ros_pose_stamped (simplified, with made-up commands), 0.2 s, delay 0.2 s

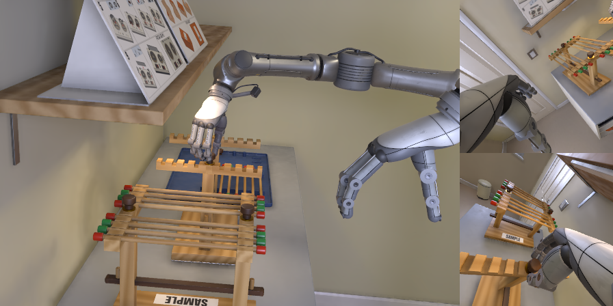R 829 -201 308, 0 0 -100, 41 91 0, 32, tips 15 26 134, 25 75 135, 6 74 135, -11 75 132. L 519 431 461, 0 0 -100, -100 0 0, 104, tips 9 10 133, 25 -112 135, 6 -113 135, -11 -113 131. Base. Camera 716 1145 755, 4 -95 -31, -100 -7 6
right_pose: {position: {x: 0.8292, y: -0.2012, z: 0.3079}, orientation: {x: 0.210, y: 0.978, z: 0.001, w: 0.000}}
right_gripper: {position: 0.0320}
right_thumb: {thumb_x: 0.0146, thumb_y: 0.0263, thumb_z: 0.1341}
right_index: {index_x: 0.0252, index_y: 0.0746, index_z: 0.1351}
right_middle: {middle_x: 0.0063, middle_y: 0.0744, middle_z: 0.1354}
right_ring: {ring_x: -0.0113, ring_y: 0.0752, ring_z: 0.1315}
left_pose: {position: {x: 0.5193, y: 0.4309, z: 0.4606}, orientation: {x: 0.707, y: -0.707, z: 0.000, w: 0.001}}
left_gripper: {position: 0.1037}
left_thumb: {thumb_x: 0.0088, thumb_y: 0.0099, thumb_z: 0.1331}
left_index: {index_x: 0.0249, index_y: -0.1125, index_z: 0.1348}
left_middle: {middle_x: 0.0065, middle_y: -0.1126, middle_z: 0.1353}
left_ring: {ring_x: -0.0114, ring_y: -0.1133, ring_z: 0.1313}
base: {forward: 0.0000, left: 0.0000, turn_left: 0.000}

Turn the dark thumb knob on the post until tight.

right_pose: {position: {x: 0.8294, y: -0.2007, z: 0.3078}, orientation: {x: 0.307, y: 0.952, z: -0.002, w: 0.003}}
right_gripper: {position: 0.0230}
right_thumb: {thumb_x: 0.0156, thumb_y: 0.0313, thumb_z: 0.1341}
right_index: {index_x: 0.0253, index_y: 0.0706, index_z: 0.1352}
right_middle: {middle_x: 0.0063, middle_y: 0.0692, middle_z: 0.1354}
right_ring: {ring_x: -0.0113, ring_y: 0.0692, ring_z: 0.1315}
left_pose: {position: {x: 0.5194, y: 0.4310, z: 0.4605}, orientation: {x: 0.707, y: -0.707, z: 0.000, w: 0.001}}
